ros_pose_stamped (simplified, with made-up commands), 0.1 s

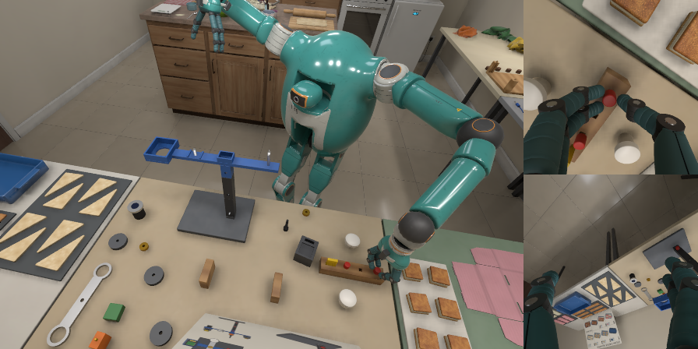R 330 -334 454, 27 -2 -96, 9 100 0, 126, tips 0 -75 146, 12 74 147, -12 74 147. L 454 506 63, -1 0 -100, 52 85 0, 15, tips 0 16 145, 12 -15 147, -12 -16 147. Base. Camera 945 427 805, -54 -42 -73, -65 76 4
right_pose: {position: {x: 0.3295, y: -0.3338, z: 0.4536}, orientation: {x: 0.043, y: 0.990, z: -0.005, w: 0.135}}
right_gripper: {position: 0.1261}
right_thumb: {thumb_x: 0.0000, thumb_y: -0.0749, thumb_z: 0.1456}
right_index: {index_x: 0.0115, index_y: 0.0736, index_z: 0.1467}
right_middle: {middle_x: -0.0115, middle_y: 0.0736, middle_z: 0.1467}
left_pose: {position: {x: 0.4535, y: 0.5061, z: 0.0631}, orientation: {x: -0.269, y: -0.963, z: -0.001, w: 0.003}}
left_gripper: {position: 0.0150}
left_thumb: {thumb_x: 0.0000, thumb_y: 0.0164, thumb_z: 0.1455}
left_index: {index_x: 0.0115, index_y: -0.0155, index_z: 0.1466}
left_middle: {middle_x: -0.0115, middle_y: -0.0160, middle_z: 0.1467}
base: {forward: 0.0000, left: 0.0000, turn_left: 0.000}

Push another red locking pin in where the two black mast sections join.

right_pose: {position: {x: 0.3294, y: -0.3337, z: 0.4540}, orientation: {x: 0.043, y: 0.990, z: -0.006, w: 0.136}}
left_pose: {position: {x: 0.4545, y: 0.5061, z: 0.0601}, orientation: {x: -0.269, y: -0.963, z: -0.001, w: 0.003}}
left_gripper: {position: 0.0063}
left_thumb: {thumb_x: 0.0000, thumb_y: 0.0114, thumb_z: 0.1455}
left_index: {index_x: 0.0115, index_y: -0.0105, index_z: 0.1466}
left_middle: {middle_x: -0.0115, middle_y: -0.0110, middle_z: 0.1467}
base: {forward: 0.0000, left: 0.0001, turn_left: 0.000}
